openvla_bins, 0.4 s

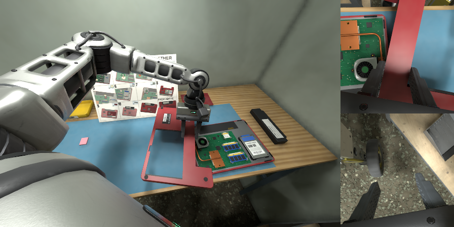R 212 783 431, 12 60 79, 94 19 -28, 60. L 75 81 469, -4 90 44, -99 -8 8, 40. Base. Head 28 47. Camera 1348, 0 -68 -73

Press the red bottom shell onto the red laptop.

128 128 128 128 128 128 138 159 122 133 128 89 86 70 128 128 128 128 128
